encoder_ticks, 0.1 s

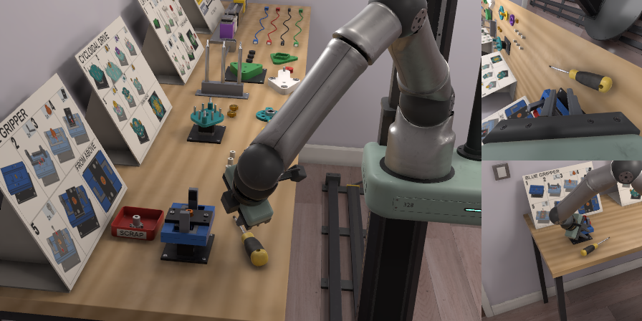R joints 21 44 -21 96 -21 68 28, 342 -370 89, -64 -20 -74, 59 49 -64, 20. Torso joints 492. Camera 1626 -270 765, -91 -7 -40, -10 99 4
2290,2553,1809,3137,1806,2826,2372,20,492

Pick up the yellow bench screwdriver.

2301,2580,1859,3123,1746,2884,2175,25,492
